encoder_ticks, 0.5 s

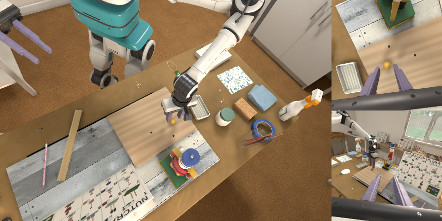R joints 122 39 -130 114 16 22 80, 428 44 337, 6 91 -40, 100 -6 0, 40. L joints 26 99 -54 113 -93 62 63, 304 489 73, 0 0 -100, 71 -70 0, 44. Torso joints 357. Base. Camera 635 518 801, -43 -9 -90, -43 90 11
3438,2495,571,3346,2233,2295,2961,40,2346,3174,1433,3332,986,2748,2770,44,357,0,0,2048

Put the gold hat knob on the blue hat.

3438,2495,571,3347,2233,2295,2961,40,2326,3139,1416,3309,950,2719,2778,44,357,0,0,2048
